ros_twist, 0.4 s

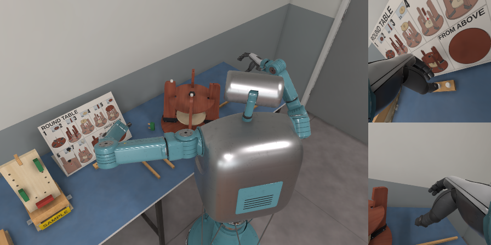R 619 -200 379, 43 51 -74, 88 -5 47, 81, tips 15 -2 124, 21 95 126, 4 94 125. L 413 589 88, 0 0 -100, -52 -85 1, 20, tips 15 -29 125, 21 -64 125, 4 -65 125. Base. Camera -607 409 1216, 70 -16 -70, -21 -98 2

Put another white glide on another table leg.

right_twist: {linear: {x: 0.000, y: 0.000, z: 0.000}, angular: {x: 0.00, y: 0.00, z: 0.00}}
right_gripper: {position: 0.081}
right_thumb: {thumb_x: 0.000, thumb_y: 0.000, thumb_z: 0.000}
right_index: {index_x: 0.000, index_y: 0.000, index_z: 0.000}
right_middle: {middle_x: 0.000, middle_y: 0.000, middle_z: 0.000}
left_twist: {linear: {x: -0.011, y: 0.024, z: -0.087}, angular: {x: -0.01, y: 0.00, z: 0.04}}
left_gripper: {position: 0.021}
left_thumb: {thumb_x: 0.000, thumb_y: 0.000, thumb_z: 0.000}
left_index: {index_x: 0.000, index_y: 0.000, index_z: 0.000}
left_middle: {middle_x: 0.000, middle_y: 0.000, middle_z: 0.000}
cmd_vel: {linear: {x: 0.000, y: 0.000}, angular: {z: 0.000}}
